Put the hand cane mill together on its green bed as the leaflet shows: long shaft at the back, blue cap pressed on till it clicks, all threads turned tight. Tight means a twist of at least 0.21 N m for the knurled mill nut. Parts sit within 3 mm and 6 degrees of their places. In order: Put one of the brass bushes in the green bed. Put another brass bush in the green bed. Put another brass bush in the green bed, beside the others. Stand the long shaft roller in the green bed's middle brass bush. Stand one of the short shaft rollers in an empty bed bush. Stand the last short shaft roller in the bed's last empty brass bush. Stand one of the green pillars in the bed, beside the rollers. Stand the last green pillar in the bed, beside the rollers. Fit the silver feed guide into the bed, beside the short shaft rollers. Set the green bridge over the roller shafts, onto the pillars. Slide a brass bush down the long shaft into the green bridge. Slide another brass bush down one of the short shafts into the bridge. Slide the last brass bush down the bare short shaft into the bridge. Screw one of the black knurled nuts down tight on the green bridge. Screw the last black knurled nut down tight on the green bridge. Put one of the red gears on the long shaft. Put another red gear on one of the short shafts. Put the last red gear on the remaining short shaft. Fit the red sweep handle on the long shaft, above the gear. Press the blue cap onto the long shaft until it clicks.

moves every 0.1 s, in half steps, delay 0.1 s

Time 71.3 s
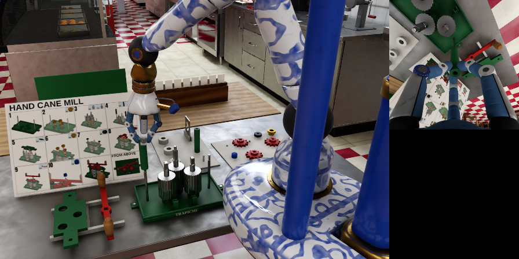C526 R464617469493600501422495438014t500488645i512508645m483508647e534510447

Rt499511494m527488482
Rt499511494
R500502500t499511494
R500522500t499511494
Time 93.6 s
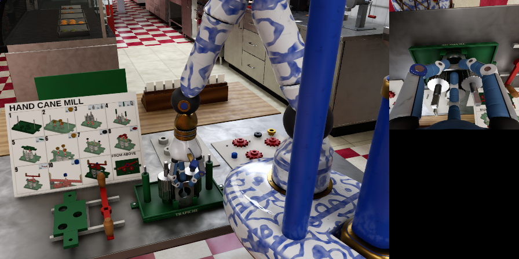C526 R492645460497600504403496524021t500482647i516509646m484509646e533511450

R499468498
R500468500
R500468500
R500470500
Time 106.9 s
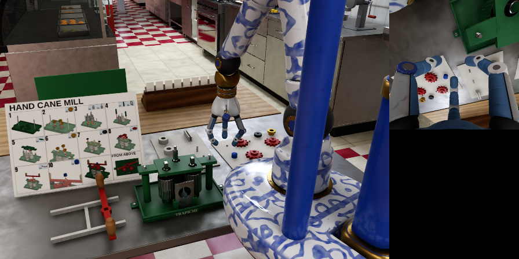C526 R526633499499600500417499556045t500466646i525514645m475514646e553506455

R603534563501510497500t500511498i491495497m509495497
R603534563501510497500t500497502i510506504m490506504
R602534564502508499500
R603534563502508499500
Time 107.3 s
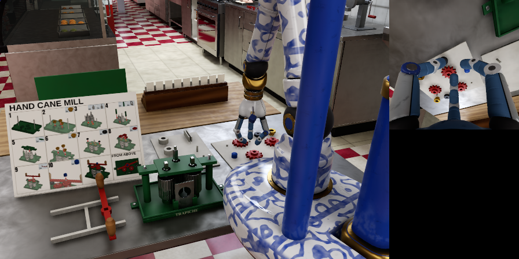C526 R548640513499600499421500562035t500472646i521512645m479512645e555509467

R603534563501510497500
R603534563501510497500
R599538560502508499500
R590544554503508498500
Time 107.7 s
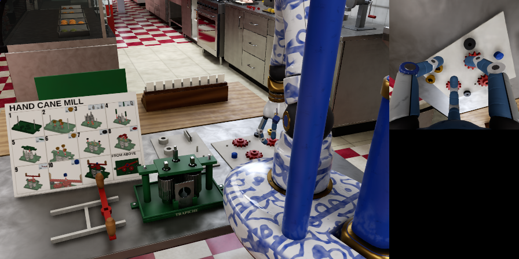C526 R568647525499600499425500567045t500469646i527516647m474515647e563516482

R568548543503506498500
R540550526502504499500
R518540512
R506518505
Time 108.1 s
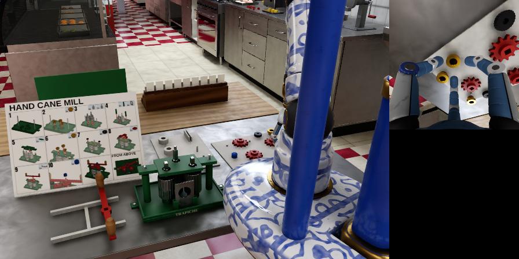C526 R584659535499600499429500570046t500469647i527516647m474515647e572525494

hold
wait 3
R498500501
hold
hold
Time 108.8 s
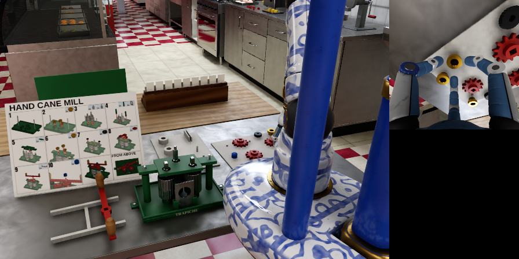C526 R584660535500600500429500570046t500469647i527516647m474515647e572527496

hold
R499512498
R499524498t500503500i498498500m503498500
R499526498t500508500i493496500m508495500
R500522500t500512500i490494500m510494500
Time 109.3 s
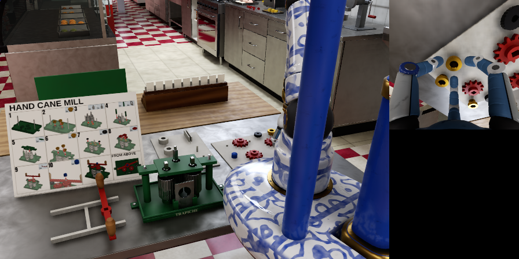C526 R584662535500600500429500570045t500469647i526515647m474515647e573528497

R502514499t500503499i496498498m505497498
Rt500507497i489494495m511494494
R500500500t500513493i482490490m519489489
Rt500517492i479488488m521488487
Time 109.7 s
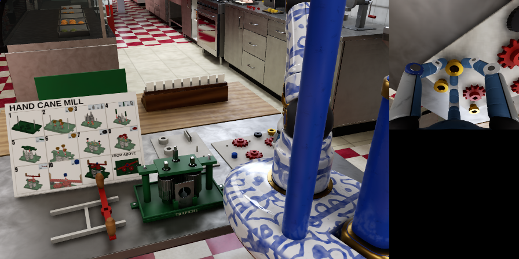C526 R584666535500600500429500570029t500477646i520511646m481511646e573530499

Ri480489489m521489489
hold
R500496500m520489489
R496480498
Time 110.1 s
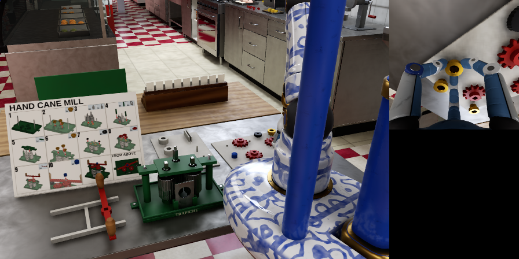C526 R584666535500600500429500570027t500478645i519511645m482510645e573530499

R489464495
R468458481500502500500
R440458468
R417458457499504498500
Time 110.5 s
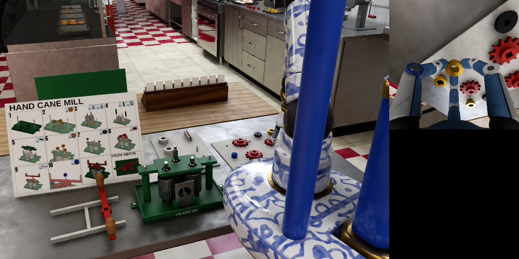C526 R582660534500600500429500570027t500478645i519511645m482510646e570525494

R405460449497504499500
R399460448498504501500
R399460448
R399460448498502501500
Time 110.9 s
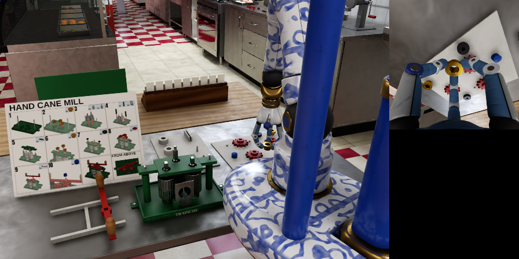C526 R560650522500600500431500573027t500478645i519511645m482510646e558516482

R399460448498504501500
R399460448
R398458446497502499500
R398458446498504501500
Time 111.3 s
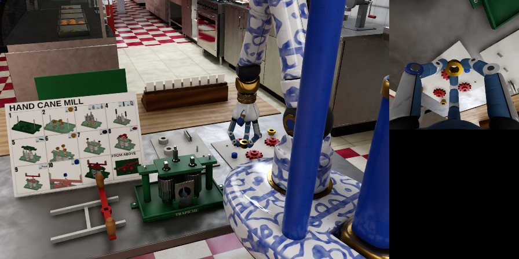C526 R538641511501600500433500574027t500478645i519511645m482510646e550510467

R399460448498504501500
R399460448497504502500
R399460448
R397458449498502501500
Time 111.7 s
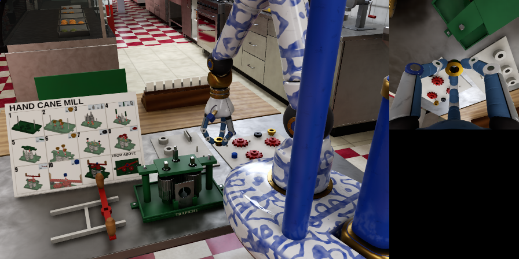C526 R516632498501600500435501576027t500478645i519511645m482510646e547507456

R400460450498504501500
R404464452498504501500
R415470457
R437488468498502501500
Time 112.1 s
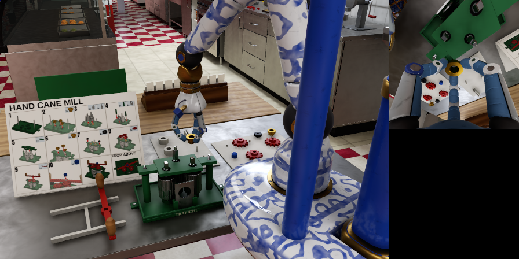C526 R497624488501600499437501577027t500478645i519511645m482510646e544507451

R460502481
R483506492
hold
hold
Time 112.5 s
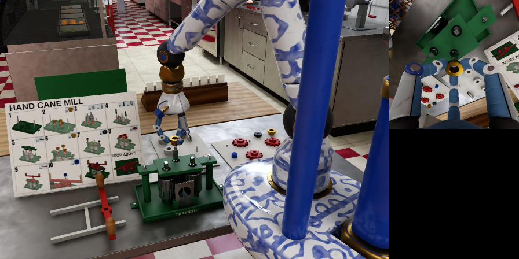C526 R485623482501600499438502578027t500478645i519511645m482510646e539508451

hold
R501502502499500503500
R501506502i481488489m520488489
R503516501501502502500
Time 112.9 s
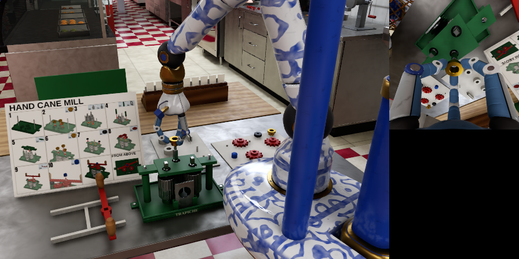C526 R485623482500600498438501578027t500478645i519511645m482510646e540508451

R500528500
R500532500
R500534500e476510504
R499532498504498502500
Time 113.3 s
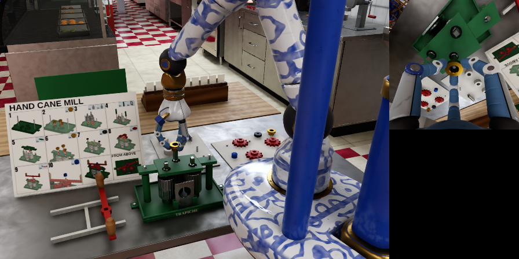C526 R485628482499600499438500579027t500478645i519510645m482510646e537510453

R501530497509500503500
R502522499509500503500
R501514497508500504500
R499508498507500503500
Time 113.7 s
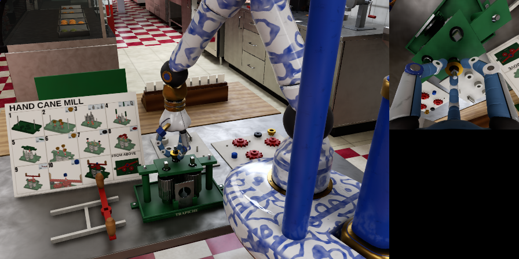C526 R485635482498600504438496578027t500478645i519510645m482510646e533511452

R502504499503500501500
R502502499
R501502497
R501504497499500498500
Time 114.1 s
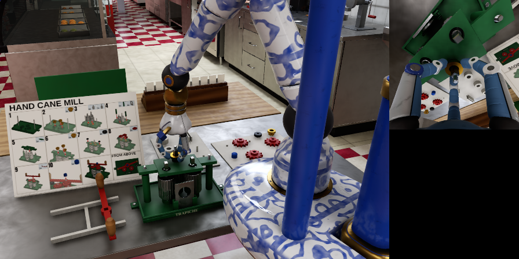C526 R485636481496600506438493578027t500478645i519510645m482510646e533511451

R500506500496500498500
R501506504491500497500
R499506506488500496500
R498506504492500498500
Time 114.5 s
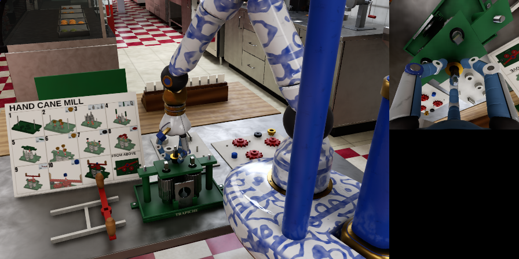C526 R485638481498600503438497579027t500478645i519510645m482510646e531512453

hold
hold
hold
Rt500508496i490494495m510494495
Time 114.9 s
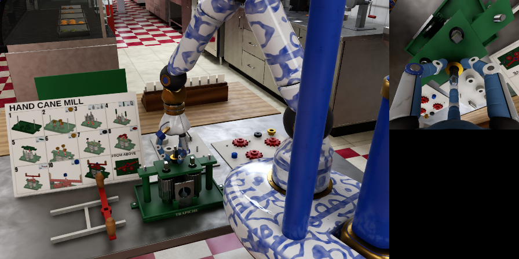C526 R485638482499600499438500579027t500478645i519510645m482510646e530513455

Rt500499500i499500500m501500500
Ri501500500m499500500
Rt500499500i501501500m499501500
Rt500499500i501501500m499501500
Rt500498500i502501500m498501500
Rt500497500i502501500
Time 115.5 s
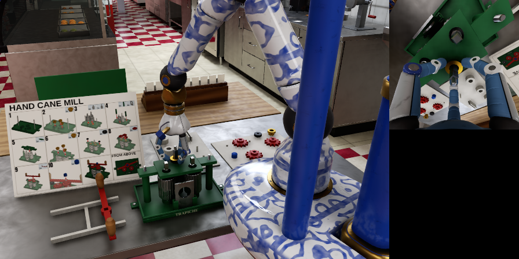C526 R485638482499600499438500579032t500475646i521512646m480511646e530513455

Ri503502500m496503500
Rt500498500m496503500
Rt500498501i502502501
R502488499
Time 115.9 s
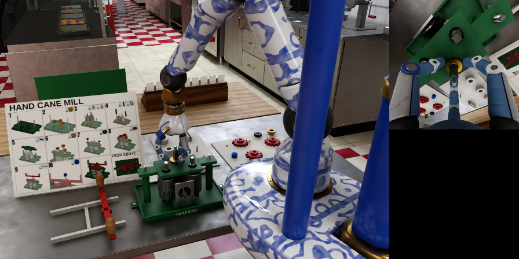C526 R485638482499600499438500579039t500472646i524513646m476513646e530513455

R502466499
R500450500
R500446500
R505448504t500498500i502501500m498501500
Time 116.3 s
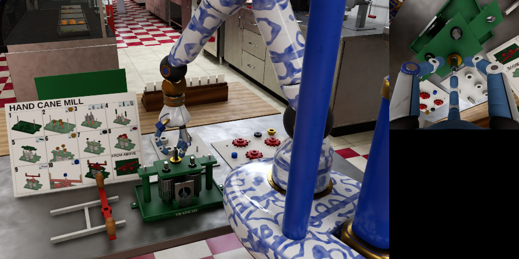C526 R485632482499600499438500578042t500471647i525515647m475514646e535511453

R513450508
R532466519
R560490534
R584512549499498498500
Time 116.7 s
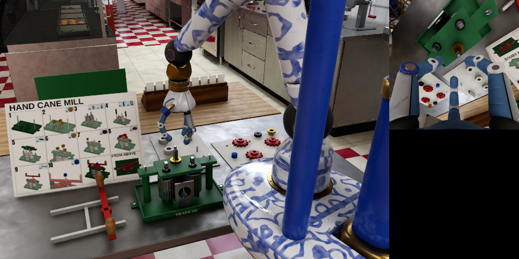C526 R490622485499600499438500578046t500469647i527516647m473515646e542507450

R599528556
R605534562
R607536560
R607538560
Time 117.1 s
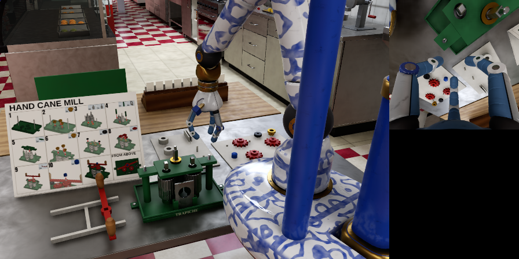C526 R512628498499600498437501578046t500469647i527516647m473515646e548507454

R608538562
R608536562503498498500
R608536562
R608538562
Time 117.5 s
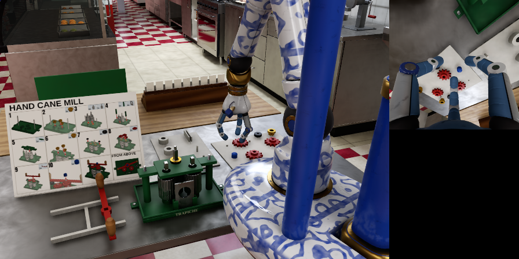C526 R536636512499600499437500577046t500469647i527516647m473515646e550508463

R608538562
R606536563501498497500
R606536563
R606538563
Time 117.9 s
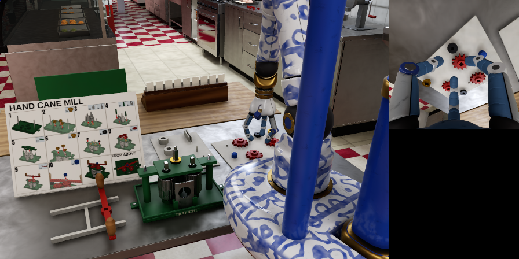C526 R559644525499600499436501577046t500469647i527516647m473515646e555514478

R608538562503500498500
R607538560
R604538560502498499500
R587538552502498499500
